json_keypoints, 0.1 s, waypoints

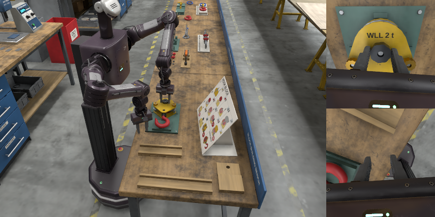R 322 -230 940, 0 0 -100, -77 -64 0, 38. L 370 78 943, 0 0 -100, 100 8 0, 41. Base. Camera 749 -1259 1920, -23 77 -60, 96 28 -1
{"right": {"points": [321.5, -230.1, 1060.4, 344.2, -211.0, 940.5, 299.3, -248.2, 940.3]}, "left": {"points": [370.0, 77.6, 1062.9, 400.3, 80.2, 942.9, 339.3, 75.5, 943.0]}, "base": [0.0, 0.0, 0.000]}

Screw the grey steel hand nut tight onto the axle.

{"right": {"points": [322.3, -229.6, 1060.4, 344.1, -210.7, 940.3, 299.4, -248.2, 940.5]}, "left": {"points": [369.8, 78.3, 1063.1, 395.9, 78.6, 943.0, 343.1, 78.8, 943.1]}, "base": [-0.1, -0.2, 0.000]}
